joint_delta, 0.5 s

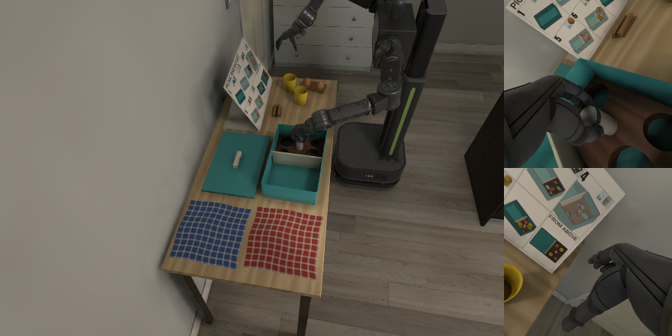R joints 117 7 -110 86 -99 69 -98, 566 58 188, 0 0 -100, 100 0 0, 81, tips 13 -10 103, 18 89 104, 3 90 105, -11 90 102, -24 88 86. L joints 40 93 -48 69 125 -59 -56, 429 616 86, 1 1 -100, -92 38 0, 25, tips 13 -19 104, 20 -56 105, 5 -58 105, -9 -36 47, -18 -35 43. Torso joints 623. Base. Camera 341 1705 1229, 18 -61 -77, -98 -20 -7

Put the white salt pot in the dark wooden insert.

R500500500501500500500500 L481494474500527541473485t501485496i499508498m500507498r500500500l500500500 B500500500
